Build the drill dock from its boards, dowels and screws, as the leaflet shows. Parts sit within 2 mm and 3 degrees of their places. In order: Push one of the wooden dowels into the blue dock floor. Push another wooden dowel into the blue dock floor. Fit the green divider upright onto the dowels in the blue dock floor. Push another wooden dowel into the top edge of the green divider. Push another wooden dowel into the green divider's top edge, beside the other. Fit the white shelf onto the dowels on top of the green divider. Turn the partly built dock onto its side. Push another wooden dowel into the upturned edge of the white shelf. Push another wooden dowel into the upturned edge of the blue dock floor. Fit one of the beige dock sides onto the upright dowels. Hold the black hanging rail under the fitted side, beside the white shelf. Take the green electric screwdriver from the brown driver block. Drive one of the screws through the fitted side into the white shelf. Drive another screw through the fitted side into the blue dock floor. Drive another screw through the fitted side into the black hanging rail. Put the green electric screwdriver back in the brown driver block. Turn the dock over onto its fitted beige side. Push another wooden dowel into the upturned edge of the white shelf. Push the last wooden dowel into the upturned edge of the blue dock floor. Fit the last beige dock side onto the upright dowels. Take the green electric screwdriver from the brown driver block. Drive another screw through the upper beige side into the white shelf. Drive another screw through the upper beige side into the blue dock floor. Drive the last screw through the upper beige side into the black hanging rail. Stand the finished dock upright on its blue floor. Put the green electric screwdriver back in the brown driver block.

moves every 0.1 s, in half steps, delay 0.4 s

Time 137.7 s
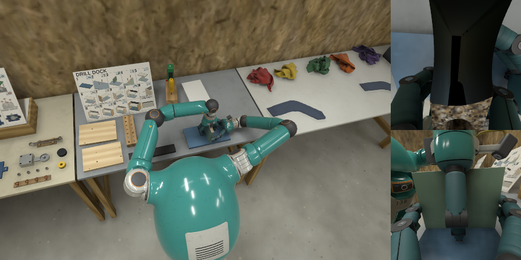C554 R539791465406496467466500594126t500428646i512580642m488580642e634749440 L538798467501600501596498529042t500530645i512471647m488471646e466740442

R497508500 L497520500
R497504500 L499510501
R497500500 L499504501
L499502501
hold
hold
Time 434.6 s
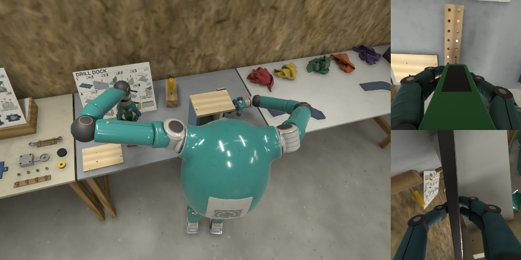C554 R555773493404499472527471408009t500485645i512511645m488512645e655737460 L431761453500600500596500528035t500527645i512474646m488475646e414684383

L499506501
L499508501
L499508501
L500506500
L500506500
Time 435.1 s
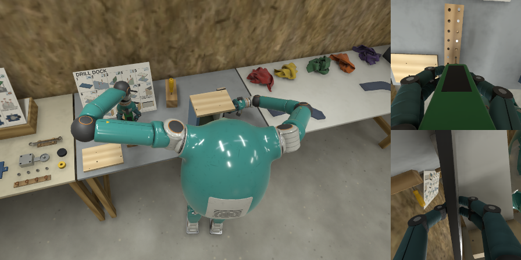C554 R555773493404499472527471408009t500485645i512510645m488511645e655737460 L431762453500600500596500528035t500527645i512474646m488475646e414684383

L501506501
L500504500
L500506500
hold
Ri500464475m500469481 L501504499
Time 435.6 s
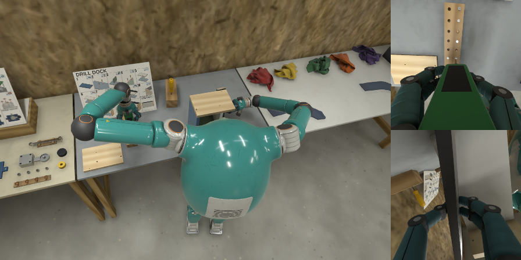C554 R555773493404499472527471408009t500485645i512510645m488511645e655737460 L430764454500600500596500528035t500527645i512474646m488475646e414684384

hold
L499502499
hold
hold
hold
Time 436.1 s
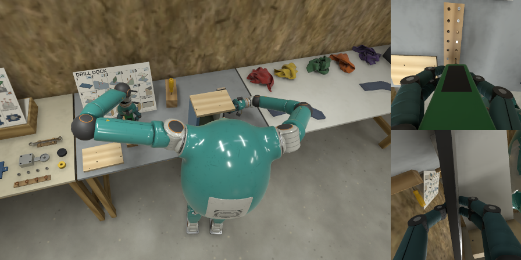C554 R555773493404499472527471408009t500485645i512510645m488511645e655737460 L431765454500600500596500528035t500527645i512474646m488475646e414684384

hold
hold
hold
hold
hold
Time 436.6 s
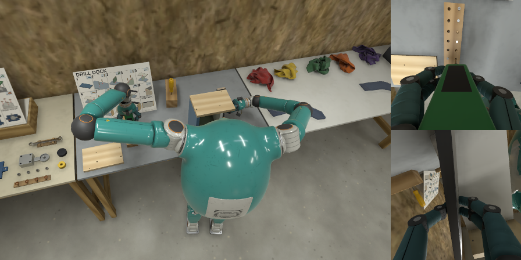C554 R555773493404499472527471408009t500485645i512510645m488511645e655737460 L431765454500600500596500528035t500527645i512474646m488475646e414684384

Rt500539474i500465476
hold
hold
hold
hold
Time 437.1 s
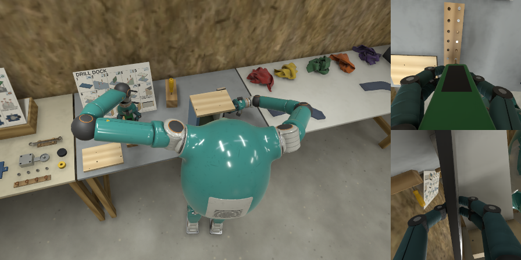C554 R555773493404499472527471408009t500485645i512510645m488511645e655737460 L431765454500600500596500528035t500527645i512474646m488475646e414684384

hold
hold
hold
hold
hold
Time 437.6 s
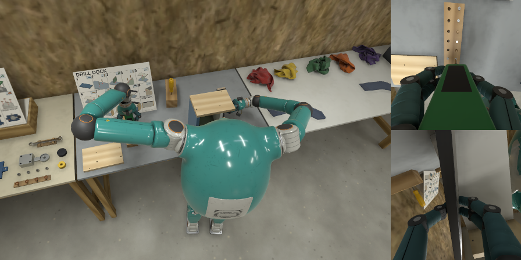C554 R555773493404499472527471408009t500485645i512510645m488511645e655737460 L431765454500600500596500528035t500527645i512474646m488475646e414684384

hold
hold
hold
R496500499 L500492500
R491500498499502501500 L500480500
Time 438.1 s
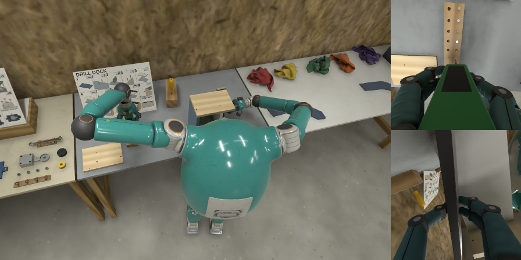C554 R555773493404499472527471408009t500485645i512510645m488511645e655737460 L431765454500600500596500528035t500527645i512474646m488475646e414684384

R487498496 L503460500
R488498495500502500500 L506446500e501506487
R487500494500502500500 L520430502503500497500
R486500495500504500500 L536416505503500494500
R487500496 L548412506503498494500
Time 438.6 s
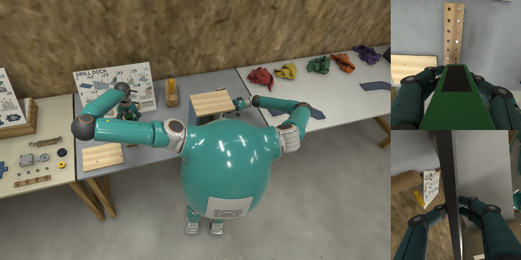C554 R554773493404498473527470408009t500485645i512510645m488511645e655737460 L431763454500600500596500528035t500527645i512474646m488475646e414684384

R490500496 L558412507503498494500
R493500496t500540473i500465477m500470482 L563412508501498493500
R494500497499502501500 L563414508501500493500
R496500499 L566418508501500493500
R499500499500500500500 L568420508501498493500
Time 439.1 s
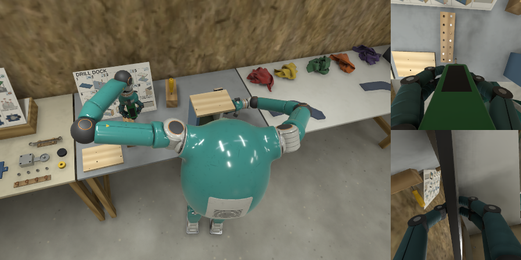C554 R550772492403498475525470408009t500485645i512510645m488511645e654738460 L438744454503600502596496529035t500527645i512474646m488475646e414685382

L571422507
L574424510500500494500
L577426510500500494500
L578430508500500494500
L583434510e527462572
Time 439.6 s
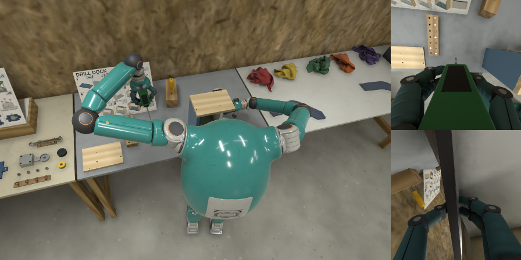C554 R549772491403498476524470408009t500485645i512510645m488511645e654739460 L456721456509599505595490530035t500527645i512474646m488475646e414682392

L586438509500502497500
L590442511
L591448512499502499500
L597454512
L600462511497500500500e568454568
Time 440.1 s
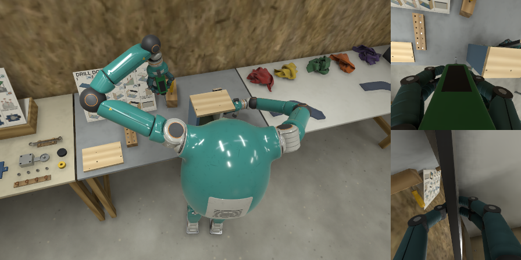C554 R549773491403498475524470408009t500485645i512510645m488511645e654739460 L478701459514599504594486530035t500527645i512474646m488475646e418674412

L601470510497502503500e577450561
L603476511499502504500
L604488513499500507500
L607494512499500507500
L605506511498502509500
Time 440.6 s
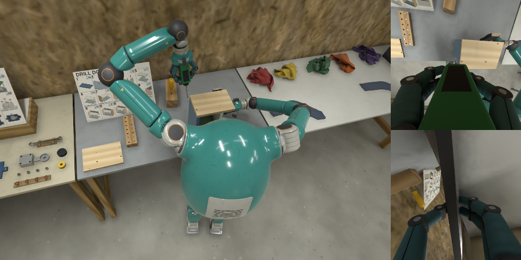C554 R549772491403498475524470408009t500485645i512510645m488511645e654739460 L504688461514599503595486529035t500527645i512474646m488475646e434662433

Rt500540472i500466478 L600516511499500510500e604476537
L583524510502500510500e586482524
L563528505502500507500e565492518
L534532504e532504515
L514526502500500500500
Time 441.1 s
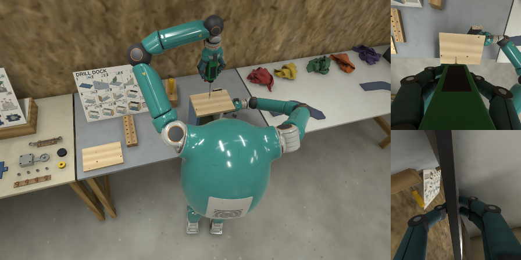C554 R549772491403498475524470408009t500485645i512510645m488511645e654739460 L532685464506600500596494528035t500527645i512474646m488475646e460652448

L503516500
hold
hold
hold
L500500500
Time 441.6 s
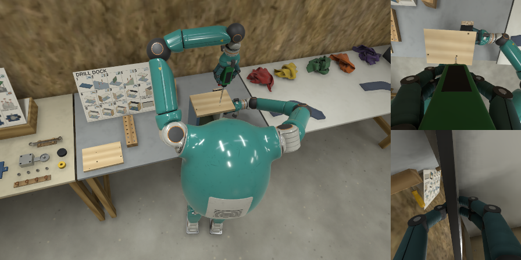C554 R549772491403498475524470408009t500485645i512511645m488511645e654739460 L547693466500600500596500528035t500527645i512474646m488475646e475650453

L501504501
L503510503501500501500
L503512503
L503512500
L501514499
L500512500
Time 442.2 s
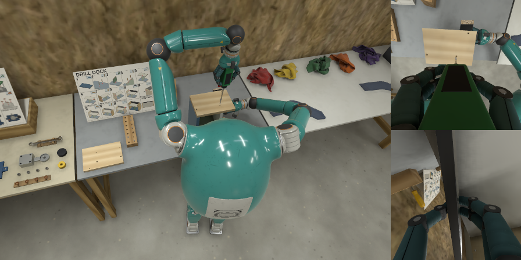C554 R549773491403498475524470408009t500485645i512511645m488511645e654739460 L547695466501600500596499528035t500527645i512474646m488475646e475651454

L500510500
L500506500
L500504500
hold
L499500499
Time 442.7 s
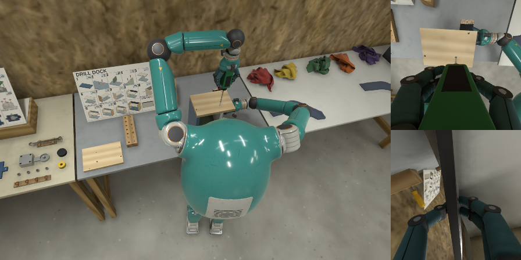C554 R549773491403498475524470408009t500485645i512511645m488511645e654739460 L548699466500600501596500528035t500527645i512474646m488475646e475652455

hold
L500498500
hold
L500504500
L500510500
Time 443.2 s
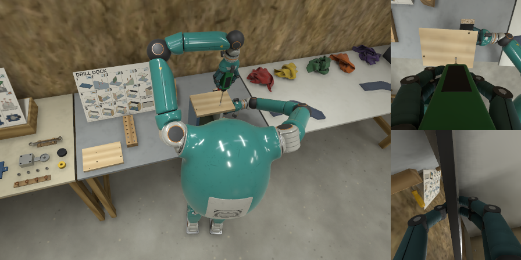C554 R549773491403498475524470408009t500485645i512511645m488511645e654739460 L548700466500600501596500528035t500527645i512474646m488475646e475652455

L500512500
L500510500
L500516500
L500520500
L500524500
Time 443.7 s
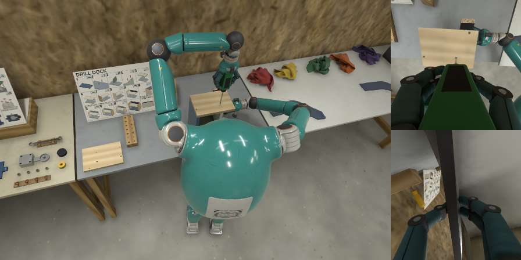C554 R549773491403498475524470408009t500485645i512511645m488511645e654739460 L548701466500600501596500528035t500527645i512474646m488475646e474653456

L499528501
L499530501
Rt500540471i500466479
L499530501
hold
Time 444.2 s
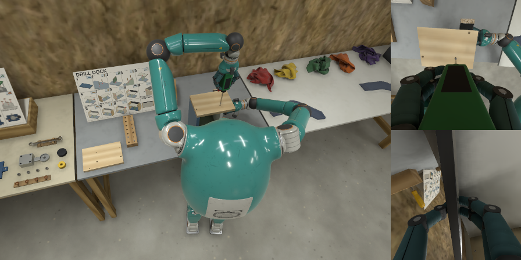C554 R549773491403498475524470408009t500485645i512511645m488511645e654739460 L548702466501600502596499529035t500526644i512474646m488475646e474653456

hold
hold
L499530501
hold
hold
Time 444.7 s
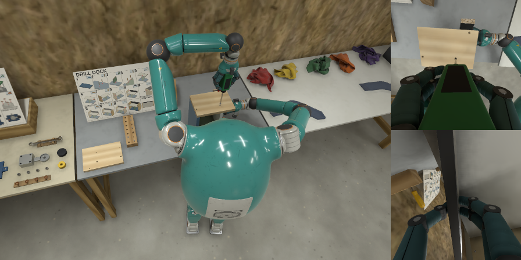C554 R549773491403498475524470408009t500485645i512511645m488511645e654739460 L548702466500600501596499529035t500526644i512474646m488475646e474653456

L499528501
L499530501
hold
L499530501
hold
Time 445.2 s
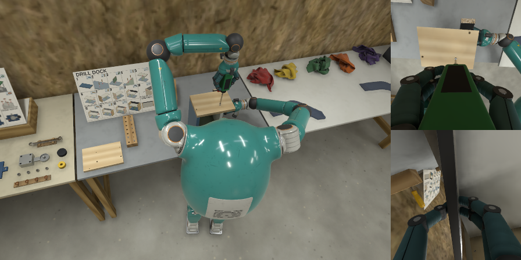C554 R549773491403498475524470408009t500485645i512511645m488511645e654739460 L548703466500600501596499529035t500526644i512474646m488475646e474654456

L499530501
hold
L499530501
L499530501
L499530501
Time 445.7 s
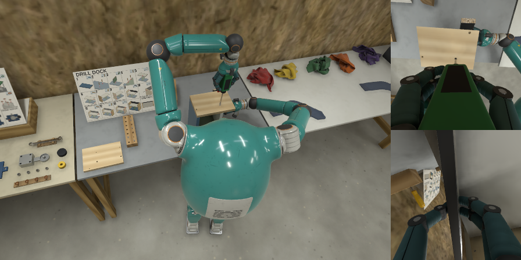C554 R549773491403498475524470408009t500485645i512511645m488511645e654739460 L548703466500600501596499529035t500526644i512474646m488475646e474654456

L499530501
L499530501
L499532501
hold
hold
